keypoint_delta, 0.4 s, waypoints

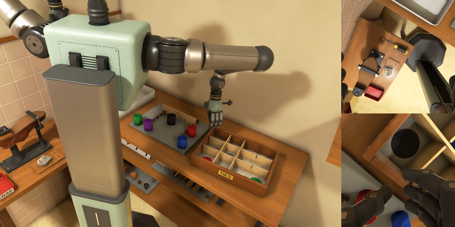R 254 821 1073, 1 99 -14, 29 -13 -95, 13, tips 0 -16 145, 23 14 146, 0 14 147, -23 14 147. L -511 444 1219, 0 100 0, 98 0 -22, 126, tips 0 76 145, 23 -74 147, 0 -74 147, -23 -74 147. Base. Camera 951, 2 58 81, 100 -4 0

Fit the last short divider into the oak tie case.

R436500589502499499474501505t500500500i500500500m500500500r500499500 L500500500501500500501500500 B499500500
